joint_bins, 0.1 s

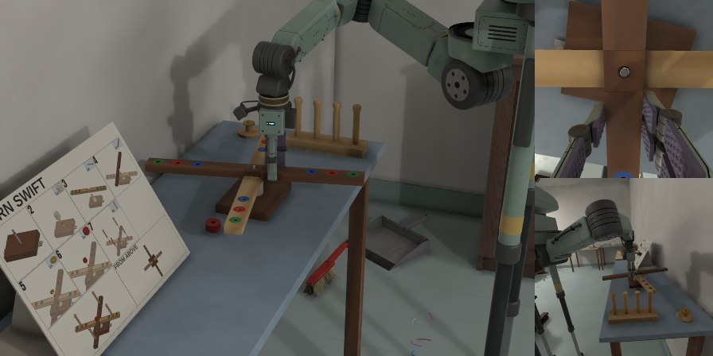R joints 34 108 -92 119 -75 80 69, 608 188 86, 0 0 -100, 25 -97 0, 35. Torso joints 618. Base. Camera -57 1765 898, 36 -82 -44, -92 -39 -1

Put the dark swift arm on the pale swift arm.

128 128 128 128 128 128 128 2 128 128 128 128
